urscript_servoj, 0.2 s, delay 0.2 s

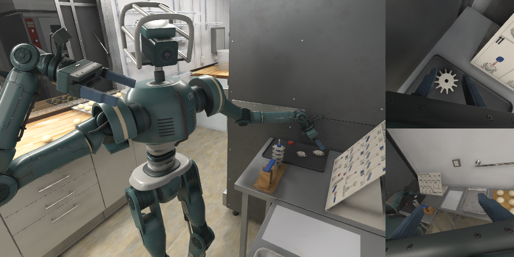R joints 43 78 42 134 -52 87 31, 230 -243 553, 67 64 -37, 67 -74 -8, 110. L joints -2 53 31 61 -129 55 -7, 384 761 60, 51 34 -79, 57 -82 2, 50. Torso joints 488. Base. Camera 721 -463 677, -68 60 -41, 68 73 -5
servoj([0.7448, 1.3539, 0.7396, 2.3445, -0.9111, 1.5193, 0.5471]) # right
rq_move(0) # right
servoj([-0.0389, 0.9311, 0.5377, 1.0700, -2.2573, 0.9648, -0.1275]) # left
rq_move(138) # left
set_torso([0.488])
set_base([0.000, 0.000, 0.0000])

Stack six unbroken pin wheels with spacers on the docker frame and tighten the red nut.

servoj([-0.0150, 0.9027, 0.5041, 1.0039, -2.2530, 0.8946, -0.1709]) # left
